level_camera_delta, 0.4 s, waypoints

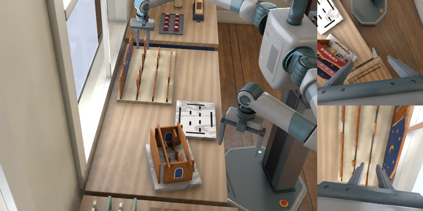R -59 1189 1886, 0 100 0, -100 0 8, 44. L 331 1085 1021, 0 100 0, 89 0 -46, 128. Base. Camera 1343, 2 65 76, 100 -3 0

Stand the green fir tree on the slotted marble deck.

R501575500500500500501 L500500500 B500500500
